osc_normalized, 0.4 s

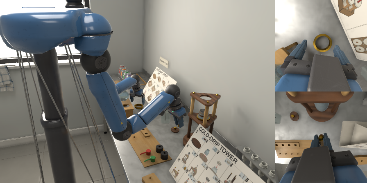R 530 -103 193, 30 8 -95, 24 -97 0, 19. L 475 502 55, 17 18 -97, 72 -69 0, 94. Base. Camera 2 -996 824, 27 88 -40, 96 -30 1

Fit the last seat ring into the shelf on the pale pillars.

[0.000, 0.000, 0.000, 0.000, 0.000, 0.000, 0.99, 0.044, -0.011, -0.094, 0.000, 0.000, 0.000, -1.00, 0.000, 0.000, 0.000]
